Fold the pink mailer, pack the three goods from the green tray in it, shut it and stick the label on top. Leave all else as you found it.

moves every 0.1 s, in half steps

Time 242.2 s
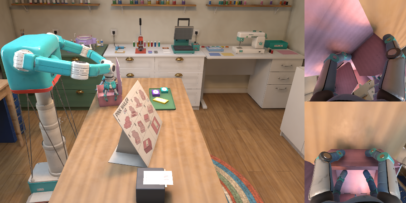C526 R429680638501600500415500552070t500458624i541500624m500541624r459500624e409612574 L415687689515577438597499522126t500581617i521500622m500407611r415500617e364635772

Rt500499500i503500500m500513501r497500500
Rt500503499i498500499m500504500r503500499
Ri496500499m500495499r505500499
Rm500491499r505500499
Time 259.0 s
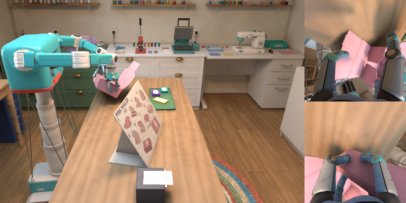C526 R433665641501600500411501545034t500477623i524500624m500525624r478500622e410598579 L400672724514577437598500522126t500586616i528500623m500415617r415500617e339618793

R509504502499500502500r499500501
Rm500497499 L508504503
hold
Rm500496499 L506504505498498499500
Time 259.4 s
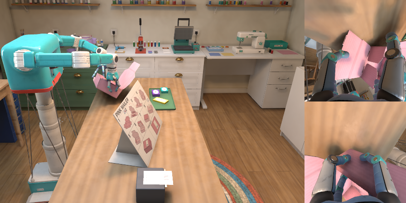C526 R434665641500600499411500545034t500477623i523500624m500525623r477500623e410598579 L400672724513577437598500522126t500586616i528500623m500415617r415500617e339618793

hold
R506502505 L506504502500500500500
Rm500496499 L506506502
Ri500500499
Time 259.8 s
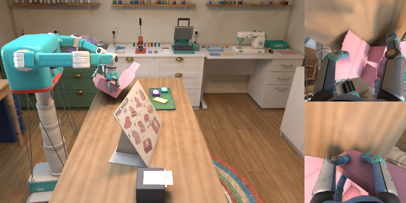C526 R433665641500600499411500545033t500477623i523500624m500524623r477500623e410598579 L400672724514576437598500522126t500586616i528500623m500415617r415500617e339618793

R508502503
hold
hold
R514506488506500487500
R520510472511500470500t500501500m500496499
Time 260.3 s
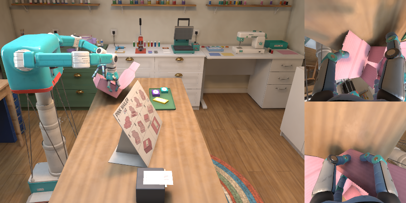C526 R434665640504600501411504545033t500477623i523500623m500523623r477500623e410597577 L400672724514576437598500522126t500586616i528500623m500414617r415500617e339618793

R520512465513500464500
R521514471513500464500
R521518476513500464500
R520524481512500466500m500498499
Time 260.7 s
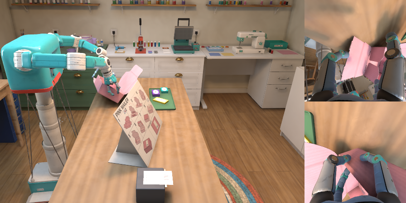C526 R438668633531594510414523546031t500478623i524500623m500522623r477500623e408597563 L400672724514576437598500522126t500586616i528500623m500414617r415500617e339618793

R521532489512500466500t500499500i499500500
R522542497513500464500m500499499
R523546503513500464500i498500500
R520546503513500467500
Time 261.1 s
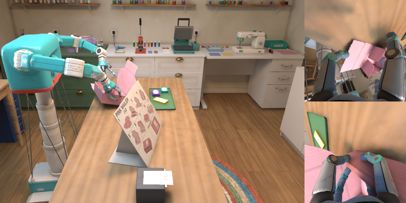C526 R441674631552584517422539549032t500477623i525500624m500522623r477500623e406604558 L400672724514576437598500522126t500586616i528500623m500414617r415500617e339618793

R516538505510500475500
R512528504506500482500i497500499m500499500
R510524503504500485500i496500499
R509524502501500488500m500500501
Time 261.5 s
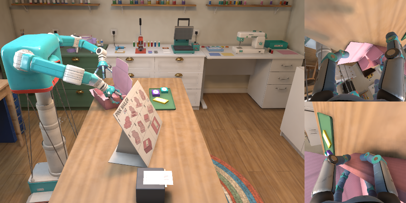C526 R444680632567571524430549552032t500477623i524500623m500522622r477500623e405612557 L400672724514576437598500522126t500586616i528500623m500414617r415500617e339618793

R507518501501500493500
Rm500500501
R504512501
hold
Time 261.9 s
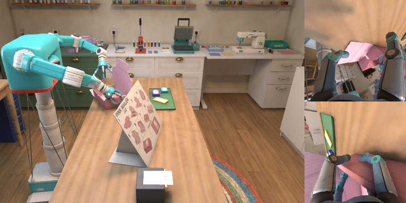C526 R444681632569568524431551552033t500477623i522500623m500523624r477500623e404614556 L400672724514576437598500522126t500586616i528500623m500414617r415500617e339618793

L508502499502496501500t500486507i518500500m500510505r516500506
Ri500500499m500500499 L508496473507480508500t500474508m500525506r524500506
Ri501500500 L509490446513466516500
L509490433515458520500t500484502r516500502
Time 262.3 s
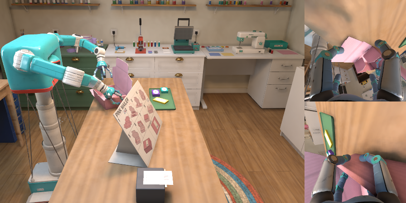C526 R444681632569568524431551552033t500477623i522500623m500523623r477500623e404614556 L400671716518582445592506538113t500563623i544500624m500437623r437500623e343616792

L509492431517456521500t500491500m500511500r513500501
L509494428515456522500t500493500m500511500r513500500
L510496426515456522500t500494500m500512500r512500500
L510494426515456522500t500492500m500510500r504500500
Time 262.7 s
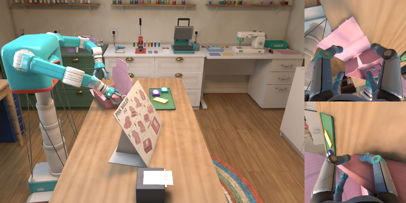C526 R444681632569568524431551552033t500477623i523500623m500523623r477500623e404614556 L401669700519590462573513567092t500554623i546500623m500449623r451500623e358619783

Rm500500501 L511492425515456522500t500491500m500505500r504500500
Ri501500500 L515492420517458524500t500499500i495500500m500505500r506500500e582502425
L520492416517460524500t500487499i476500495m500523496r526500495e583494410
L526490421518464519500t500498500i501500500m500501500r501500500
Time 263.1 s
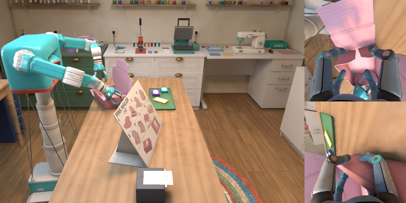C526 R444681632569568525431551552034t500477623i523500623m500524624r477500623e404614556 L404667683513597479547513587069t500545623i535500622m500462622r464500622e376621765

R504510501 L531492428518470516500t500490499i492500499m500511499r510500499
L540498433518474516500t500504500i513500501m500490501r488500501
L551502436518478516500t500503500
L558506436517482514500
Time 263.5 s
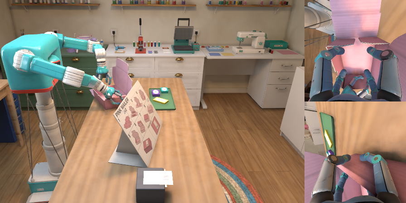C526 R444681632569568524431551552034t500477623i524500623m500524624r477500623e404614556 L412666670504600493528505596075t500545623i543500623m500457623r457500623e389619743

Rm500499499 L559514442517484511500m500495500
L539530464512490507500
L518544486
Ri500500501 L508552499
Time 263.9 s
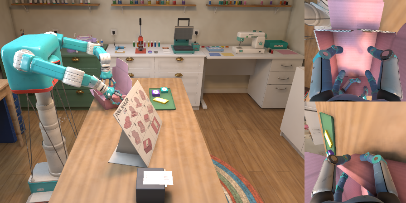C526 R444681632569568524431551552034t500477623i524500623m500524623r477500623e404614556 L418672664500600501522499597079t500546623i546500623m500454623r454500623e392619728

L507554498
Rm500498500 L507554495
Ri499500500 L507550498
L507532498
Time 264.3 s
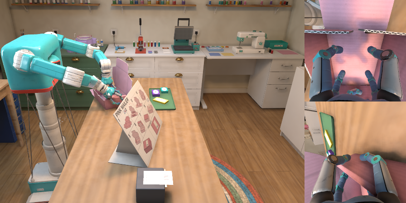C526 R444681632569568524431551552033t500477623i524500624m500523623r477500623e404614556 L418683664500600500522500597079t500546623i546500623m500454623r454500623e390624727

hold
Ri499500499
L507504498
hold
hold
L505504497
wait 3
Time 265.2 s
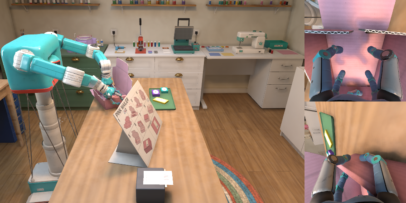C526 R444681632569568524431551552033t500477623i523500623m500523623r477500623e404614556 L418683664500600500523500597079t500546623i546500623m500454623r454500623e390625727

Ri501500500m500498499 L507514498
L507524498
L505530497
L505530497
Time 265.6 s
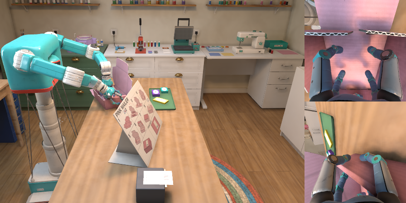C526 R444681632569568524431551552033t500477623i523500623m500523623r477500623e404614556 L418686664500600500522500597079t500546623i546500623m500454623r454500623e390626726

L507526498
L508520496
L508518496
Rm500499499 L507518498
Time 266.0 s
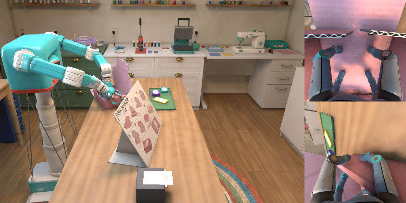C526 R444681632569568524431551552033t500477623i524500623m500523623r477500623e404614556 L418690664500600500523500597079t500546623i546500623m500454623r454500623e389628726

L507518498
Li501500501
Ri499500500 Lr500500501
hold
Rm500498500 L507518498i501500502m500499501r499500501
R512508501499490502500 L507524498
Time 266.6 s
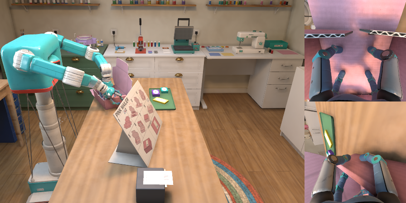C526 R444681632569568524431551552033t500477623i523500623m500523623r477500623e404614557 L418690664500600500523500597079t500546623i546500622m500454623r454500623e389628726

R518506504499480502500 L506528499
R523504503500476500500 L506530499
R526504500500476500500 Lm500499501
R523508493498484499500m500498500
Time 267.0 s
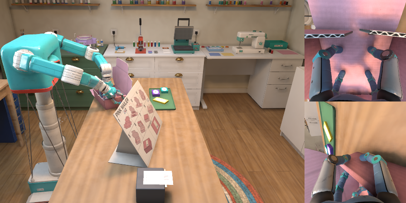C526 R446680633564569535424550541033t500477623i523500623m500524623r477500623e404611554 L418690664499600499523501597079t500546623i546500623m500454623r454500623e389628726

R519512489
R518510486 Lr498500501
R518510486
R516510490
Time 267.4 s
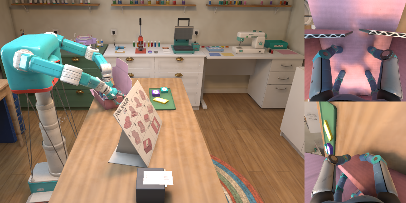C526 R448681631563568537423551538034t500477623i523500623m500525624r476500624e404611553 L418690664499600499523501597079t500546623i546500623m500454623r454500623e389628726

Rm500496499 Li501500502r497500501
hold
Rr502500499
hold
R516514490m500495499 L506532499i501500502m500498501r497500500
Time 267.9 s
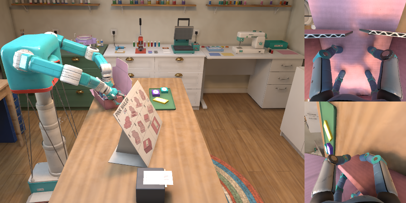C526 R448681631563568537423551538034t500477623i523500623m500524624r475500623e403611552 L418690664499600499523501597079t500546623i546500623m500454623r454500623e389628726

R517518488r503500499 L506534499
R518522486 L506536499r496500500
R518526486m500495499r504500499
R520528485m500495498r505500499 Lm500498500
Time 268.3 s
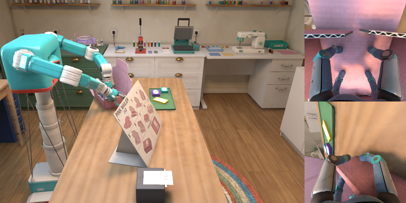C526 R448683631563568538423551538034t500477623i523500623m500524624r474500624e403612552 L418690664499600499523501597079t500546623i546500623m500454623r454500623e389628725

R519528482
R519530482r506500498
R519534479r507500498
R519538479m500495499 Lr496500501
